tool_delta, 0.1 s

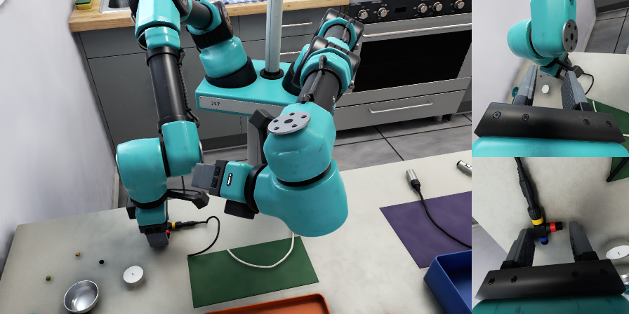R -179 620 492, 0 100 2, 14 2 -99, 55. L -50 417 430, -73 37 57, 64 67 39, 40. Camera 638, -2 65 76, 100 2 0

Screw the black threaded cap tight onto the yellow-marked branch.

R500500475 L500500500500500500500
